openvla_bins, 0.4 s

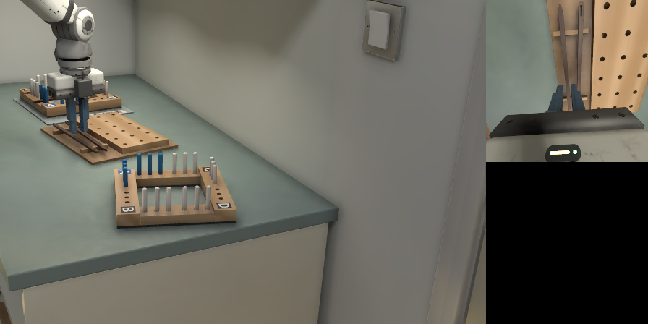R -360 -77 1398, -4 93 36, 77 -20 60, 14. Base. Camera 1303, 5 -93 -36

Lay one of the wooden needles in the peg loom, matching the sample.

128 139 132 128 128 128 33 128 128 128
